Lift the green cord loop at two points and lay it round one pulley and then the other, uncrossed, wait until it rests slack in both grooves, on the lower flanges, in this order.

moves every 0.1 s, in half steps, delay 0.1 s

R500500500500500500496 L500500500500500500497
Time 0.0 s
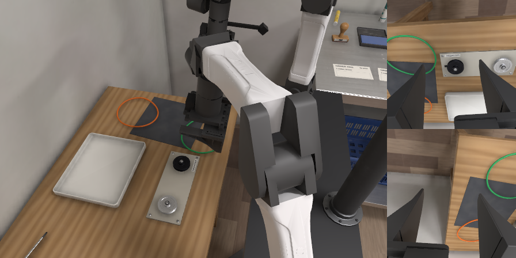C547 R521641446502600500476500403075 L508640363499600499474499403075

R494506495498494499500 L500506503500510500500
R486518489497486500493 L501514508499526502492
R472530484496478499500 L502526514500548503500
R460540474494468501492 L504538518500568503493
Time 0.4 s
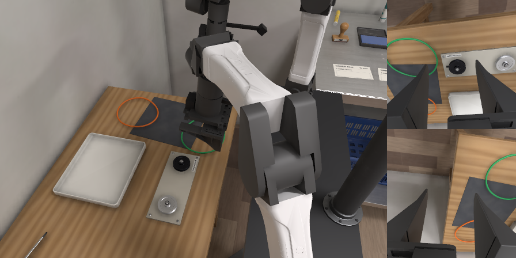C547 R519643445502600499483500402064 L508642364499600499460499408065

R453546466494462501500 L502544520500580503500
R451546462496460502493 L500546523500584503493
R452546460496462502500 L498546526499584504500
R453546456496462502493 L495546529499584504494
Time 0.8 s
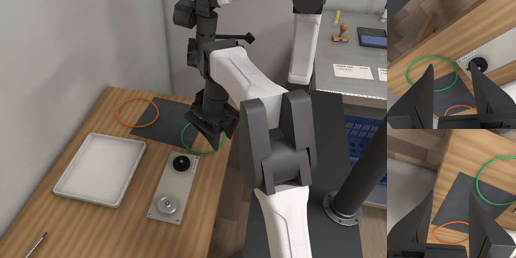C547 R510650439500600498506498400049 L509649366498600500420498440051

R456548453496460502500 L494546531499586504500
R458548450494460501492 L494544531499584504493
R460548447494460501500 L494544534499584504500
R464548445494460501493 L496546538499584504494
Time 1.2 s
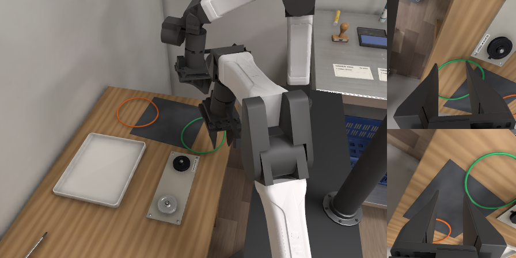C547 R501657431499600496531497405034 L508656371496600501401496491038

R467550441496460502500 L498546542499584504500
R468550440494462501495 L498546544498584506493
R473552441494464501500 L500546548498584506500
R480552447494468501500 L504546551498584506497
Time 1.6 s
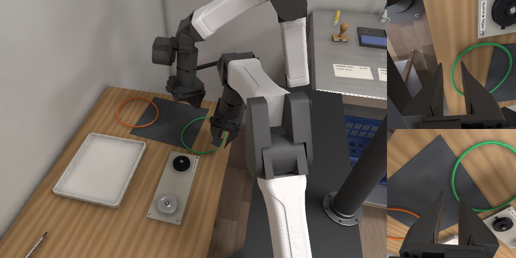C547 R495665421499600494553495415022 L508664378495600503410494544025

R488546460497476500500 L504542546496574505500
R496538476 L505536539499560504500
R500528487 L502526527499540504500
L502518514
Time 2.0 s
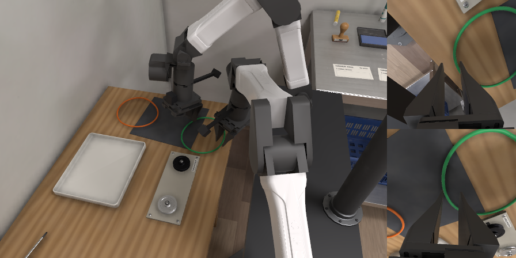C547 R493670416498600493561496420022 L509668385494600505434493575022

hold
hold
R502512497497498498497 L499516502497504500497
R502512507495496496500 L493522499498502503500
R499512514493494492500 L488526499498500503496
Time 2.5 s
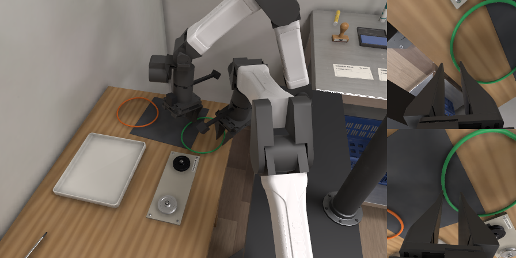C547 R493671416499600493561495421019 L508669386494600504436493577019

R497516520492494491496 L486538495495500504500
R494520518492496494495 L487548490492500501500
R496522512 L489548489
R499524504497498498500 L490540490
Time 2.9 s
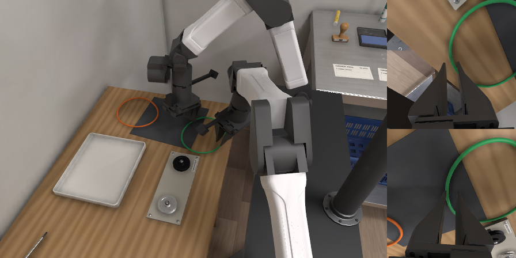C547 R493674419503599489563490423014 L507672386493600504436492576015

R497524500 L492532491
R500522500 L493530492
R502520501 L493532492
R506520499 L493530492494500501500
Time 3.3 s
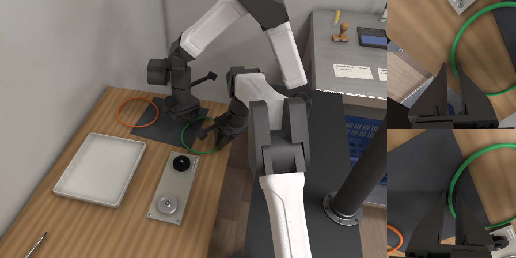C547 R492676420504599489563489423014 L507676386493600503436493576015

R506522499 L493528492
R506524499 L493528492
L493530492
R506524499498500499492 L495532494496500502490
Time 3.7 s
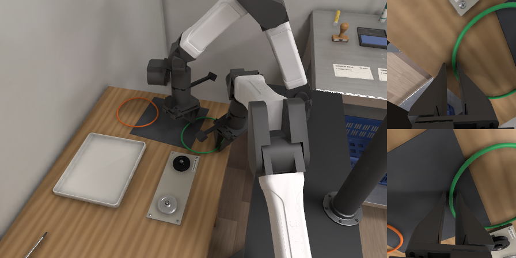C547 R492677420504599489563489423014 L507677385493600503436493576015

hold
hold
R510524497495500496497
L497532490494500498497
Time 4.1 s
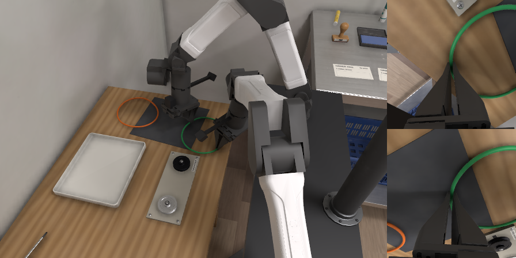C547 R492677420503599490563490423003 L507677386492600504436492576004

hold
R509518495497498498507 L497526490496500499500
R504498495497498500500 L498496496498500499507
R498472496 L496464499503500500500
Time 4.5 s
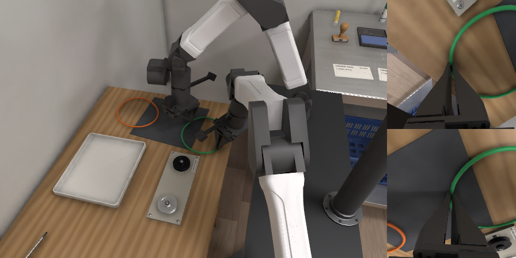C547 R492677420502599489563490423004 L507677386492600504436492576004

R493448489499496502500 L493440489502496501500
R483428482501492506500 L490420480503492502500
R474426478501490508500 L486416479506492502500
R477438477501490508500 L485426483508492503500
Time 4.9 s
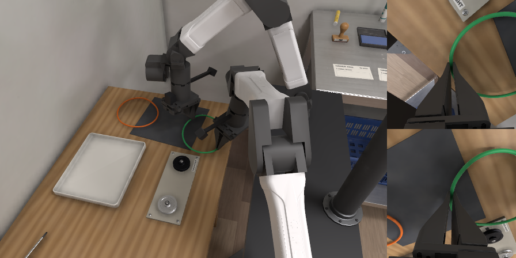C547 R492668418504599490565489425004 L506669382492600502434493575004

R485462486 L487452487
L493476489
R496486499
hold
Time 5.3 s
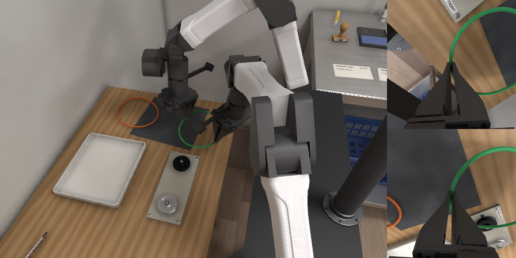C547 R491665416504599490567490427004 L505664382491600505433491573004

hold
R491492483502492501500 L485490473500494503500
R485496463504486498500 L474488455504488505500
R474494439505476496500 L458486427505480509500
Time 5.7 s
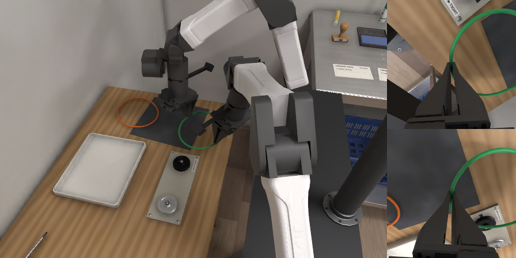C547 R490664413504599490570490429004 L503665378491599504431491572004

R466496423505470496500 L446482410507476511500
R463502413505466496500 L441482396507474511500
R463506411505466496500 L443486390506474512500
R463506411505466496500 L445492389506474512500
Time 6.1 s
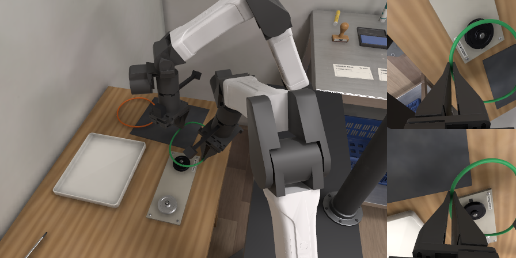C547 R483664398507600494582491444004 L493664361484599506422484560004

R465504412505466496500 L445496392504474511500
R466506413507466498500 L445498394501476511500
R470510418507468498500 L448500401501478511500
R476518436507474498500 L458510417501482508500
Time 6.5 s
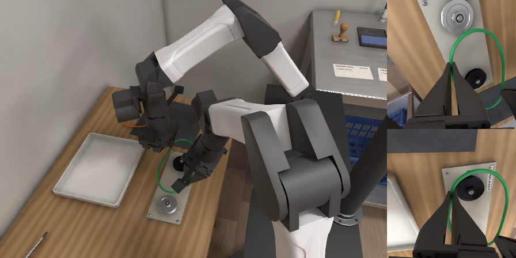C547 R476664382508600498592492462004 L483665342478597505415478548004

R484524455508480496500 L471520437501486508500
R494528472509486495500 L485536458496492505500
R499528489512494494500 L495546471494496501500
R501524498511496496500 L496544482
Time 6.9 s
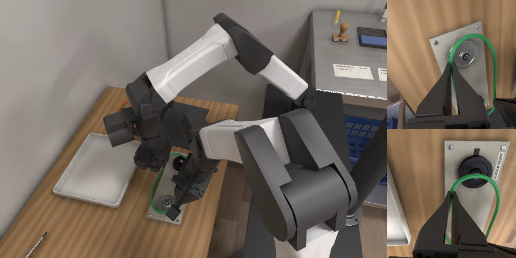C547 R474668375510599502595491469004 L480670334475597504413476542004

R500518503510498497500 L497542488
R502516501 L500534487
R502516501 L501526486
R503512502504500498500
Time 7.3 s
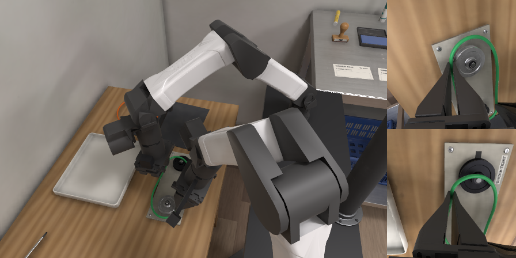C547 R473670375511599505595491470004 L480675334475597504413476542004

R503510502
hold
hold
R505496504 L500504497501502498500
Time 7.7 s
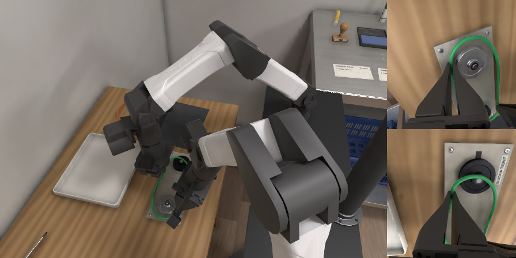C547 R473670375511599505595491470004 L480675334475597504413476542004

R505484506504500501500 L501500506508504496500
R505482514505502504500 L508506516509506495500
R504480521505506504500 L510510526508506496500
R509478525505506504500 L508508532508508496500
